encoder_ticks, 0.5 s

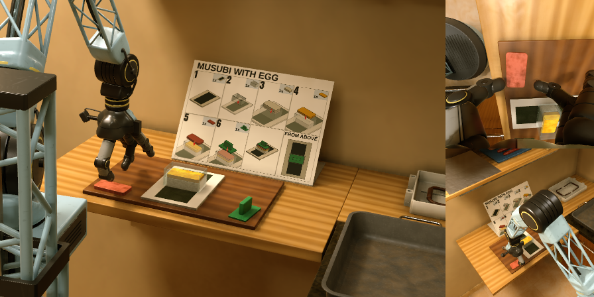R joints -10 32 -15 119 16 28 -5, 631 -34 60, 4 -1 -100, 98 -21 5, 54, tips 0 -39 163, 30 124 157, 0 37 165, -30 125 157. Torso joints 507. Base. Camera -1051 -559 812, 92 14 -36, 18 -98 7
1937,2407,1872,3406,2226,2370,1989,54,0,-39,163,30,124,157,0,37,165,-30,125,157,507,0,0,2048

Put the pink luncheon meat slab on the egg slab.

1931,2415,1878,3411,2231,2362,1996,53,0,-39,163,30,125,157,0,37,165,-30,124,157,507,0,0,2048
